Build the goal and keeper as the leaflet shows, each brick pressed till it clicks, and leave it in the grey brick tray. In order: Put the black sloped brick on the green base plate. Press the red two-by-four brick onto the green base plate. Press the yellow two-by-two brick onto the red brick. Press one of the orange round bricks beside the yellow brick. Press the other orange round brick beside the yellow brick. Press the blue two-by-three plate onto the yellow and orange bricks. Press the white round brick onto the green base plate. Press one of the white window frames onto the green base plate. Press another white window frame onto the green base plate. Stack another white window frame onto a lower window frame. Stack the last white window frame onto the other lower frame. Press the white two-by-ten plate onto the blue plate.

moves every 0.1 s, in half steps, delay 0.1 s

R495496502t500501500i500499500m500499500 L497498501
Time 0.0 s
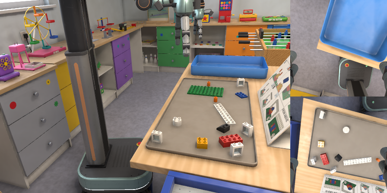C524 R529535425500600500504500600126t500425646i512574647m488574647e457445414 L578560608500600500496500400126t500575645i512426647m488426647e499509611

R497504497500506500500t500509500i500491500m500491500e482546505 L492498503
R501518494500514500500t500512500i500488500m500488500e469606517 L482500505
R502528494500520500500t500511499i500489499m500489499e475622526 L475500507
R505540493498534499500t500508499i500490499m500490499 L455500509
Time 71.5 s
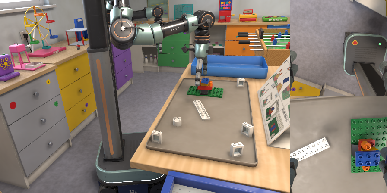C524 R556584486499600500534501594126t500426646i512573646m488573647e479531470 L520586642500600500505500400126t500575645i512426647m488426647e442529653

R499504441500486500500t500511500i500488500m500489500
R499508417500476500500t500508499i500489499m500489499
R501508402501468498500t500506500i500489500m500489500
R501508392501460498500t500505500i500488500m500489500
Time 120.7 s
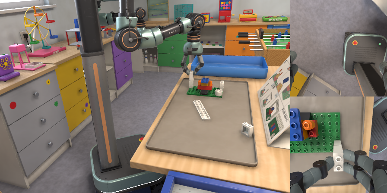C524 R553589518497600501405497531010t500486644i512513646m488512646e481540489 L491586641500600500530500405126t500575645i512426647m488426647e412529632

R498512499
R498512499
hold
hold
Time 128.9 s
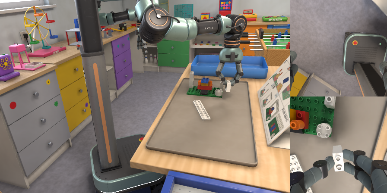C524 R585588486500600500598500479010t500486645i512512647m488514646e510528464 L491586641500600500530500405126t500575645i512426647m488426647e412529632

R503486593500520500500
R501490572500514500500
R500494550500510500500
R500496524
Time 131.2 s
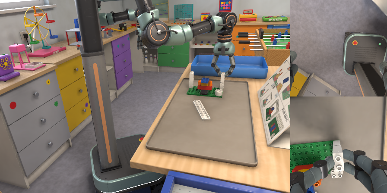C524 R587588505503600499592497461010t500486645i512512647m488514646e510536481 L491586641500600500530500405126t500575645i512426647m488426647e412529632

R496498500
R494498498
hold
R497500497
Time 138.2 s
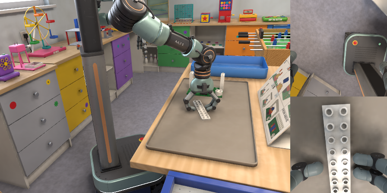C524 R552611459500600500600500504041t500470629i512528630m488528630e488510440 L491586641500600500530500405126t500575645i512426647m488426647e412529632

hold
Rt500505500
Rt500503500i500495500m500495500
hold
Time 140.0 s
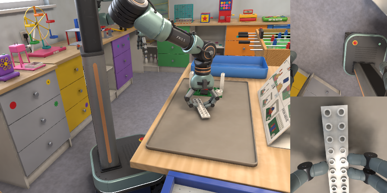C524 R553605460500600500600500504025t500477630i512519631m488519631e490503436 L491586641500600500530500405126t500575645i512426647m488426647e412529632

R517438557500468500500
R525438583500450500500
R531440600500434500500
R531444605500426500500
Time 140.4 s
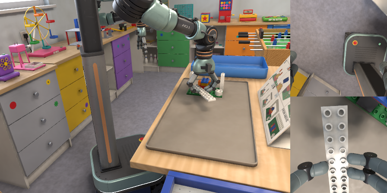C524 R558592475500600500593500537025t500477630i512519631m488519631e493506438 L491586641500600500530500405126t500575645i512426647m488426647e412529632

R531448605500422500500
R533448606500420500500
R533450606499424502500
R532462601499432502500
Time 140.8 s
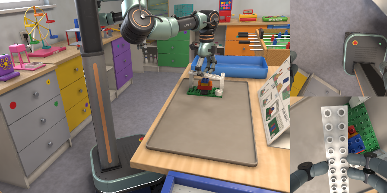C524 R565581497500600500558500581025t500477630i512519631m488519631e495528459 L491586641500600500530500405126t500575645i512426647m488426647e412529632

R528488591500448500500
R519514567500464500500
R507532534
R500534509
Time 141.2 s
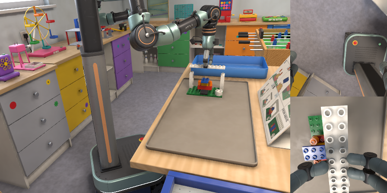C524 R570583512500600500534500594025t500477630i512519631m488519631e498538482 L492586641500600500530500405126t500575645i512426647m488426647e412529632

R496520498
R497506497
hold
hold
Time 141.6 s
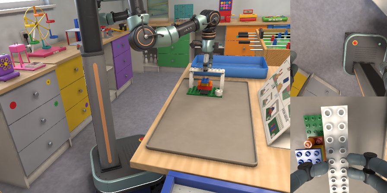C524 R569586512500600500535500594025t500477630i512519631m488519631e497539483 L491586641500600500530500405126t500575645i512426647m488426647e412529632

R498504499501498498500
R500510500
R500512500
R500508500
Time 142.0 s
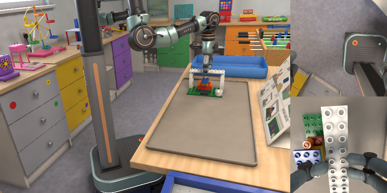C524 R570588512501600500534500594025t500477630i512519631m488519631e496539483 L491586641500600500530500405126t500575645i512426647m488426647e412529632

hold
R501500498
R500502500
hold
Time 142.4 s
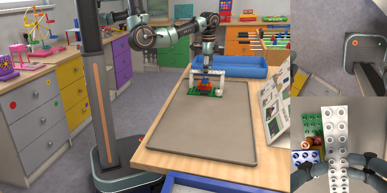C524 R570588512501600500534500594025t500477630i512519631m488519631e496539483 L491586641500600500530500405126t500575645i512426647m488426647e412529632

R497502501
R495502502
R494502499
hold
R498502495
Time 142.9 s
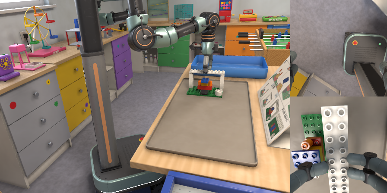C524 R569588512501600500534499594025t500477630i512519631m488519631e496539483 L491586641500600500530500405126t500575645i512426647m488426647e412529632

R500502496
R502502496
R503502499
R500502500
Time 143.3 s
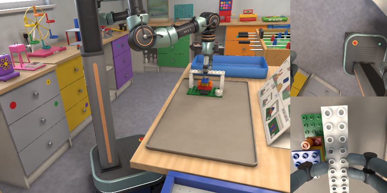C524 R570588512501600500534499594025t500477630i512519631m488519631e496539483 L491586641500600500530500405126t500575645i512426647m488426647e412529632

R497504501
R497512501
R498520499
R498524499
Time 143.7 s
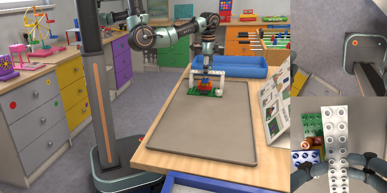C524 R570589512501600500534499594025t500477629i512519631m488519631e496539483 L491586641500600500530500405126t500575645i512426647m488426647e412529632

R498524499
hold
R499524497501500503500
hold
hold
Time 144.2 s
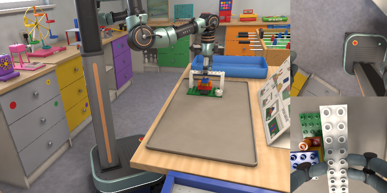C524 R570589512502600500534499594026t500476628i512519629m488519629e496539483 L491586641501600500530500405126t500575645i512426647m488426647e412529632

R498512499t500509497i500493498m500494498
R498504499t500503499i500498499m500498499
R498502499t500499500i500501500m500501500
R498498499t500498500i500502500m500502500
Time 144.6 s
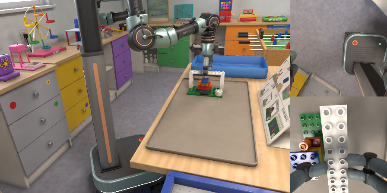C524 R570589512501600500534499594026t500476628i512519629m488519629e496539483 L491586641500600500530500405126t500575645i512426647m488426647e412530632

R498494499t500496500i500504500m500504500
R498490499t500495500i500505500m500505500
R500482500t500491504i500513505m500513505
R500478500t500488511i500520516m500520516
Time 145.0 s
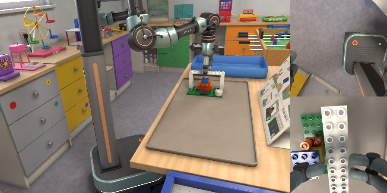C524 R570587512501600501534499594038t500470629i512525630m488525631e496539483 L491586641500600500530500405126t500575645i512426647m488426647e412529632

R498476499t500478516i500524516m500524516
R497472497500496500500t500474512i500523510m500523510
R493466482500472500500t500473506i500524503m500524503
R486464466500444500500i500515501m500516501
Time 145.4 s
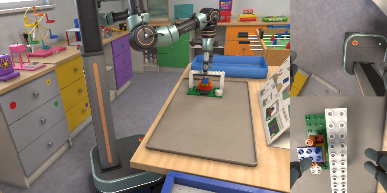C524 R569582511501600501526499596099t500440646i512556647m488556647e497538479 L491586641500600500530500405126t500575645i512426647m488426647e412529632

R484466461500428500500t500491500i500512500m500512500
R486470461500424500500t500497500
R486472466500422500500t500499500
R488474468499424502500
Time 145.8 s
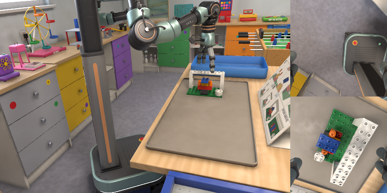C524 R566575503500600501473499596120t500431646i512568647m488568647e498531464 L491586641500600500530500405126t500575645i512426647m488426647e412529632

R489474471499424502500
R489474471500424500500
R488474468498424499500
R487472464498426499500
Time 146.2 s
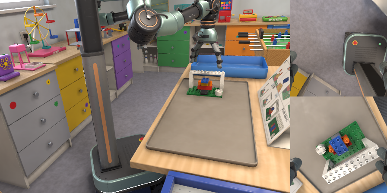C524 R564570496500600500426500567120t500431646i512568647m488568647e500520450 L491586641500600500530500405126t500575645i512426647m488426647e412529632

R487470464500434500500
R486472468500448500500
R491482481500468500500
R496492494
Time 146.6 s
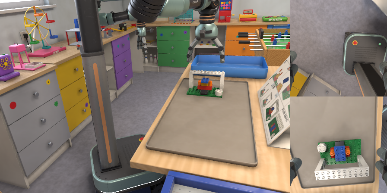C524 R562565490500600499406501534120t500431646i512568647m488568647e505500435 L491586641500600500530500405126t500575645i512426647m488426647e412529632

hold
hold
hold
hold
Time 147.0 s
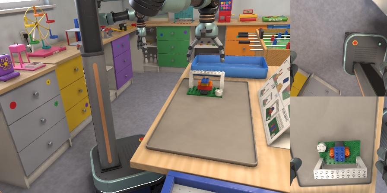C524 R562565490500600500406500534120t500431646i512568647m488568647e505499435 L491586641500600500530500405126t500575645i512426647m488426647e412529632

hold
hold
hold
hold
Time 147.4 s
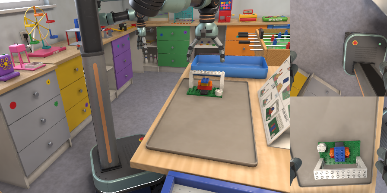C524 R562565490500600500406500534120t500431646i512568647m488568647e505499435 L491586641500600500530500405126t500575645i512426647m488426647e412529632

hold
hold
hold
hold
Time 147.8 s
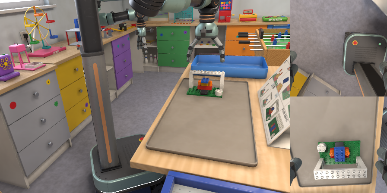C524 R562565490500600500406500534120t500431646i512568647m488568647e505499435 L491586641500600500530500405126t500575645i512426647m488426647e412529632

done
